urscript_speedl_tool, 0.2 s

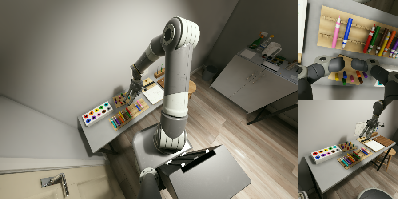R -113 751 510, -11 98 -13, -63 -18 -76, 10, tips 0 -18 157, 30 122 159, 0 15 160, -30 122 159. Base. Camera 1703, 0 85 53, 100 0 0

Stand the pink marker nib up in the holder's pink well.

speedl(in_tool([0.033, -0.035, 0.078, -0.09, -0.05, 0.08]), a=5)
rq_move(231)
set_thumb([0.000, -0.009, 0.004])
set_index([0.000, 0.000, 0.000])
set_middle([0.000, 0.014, -0.001])
set_ring([0.000, 0.000, 0.000])
set_base([0.000, 0.000, 0.00])
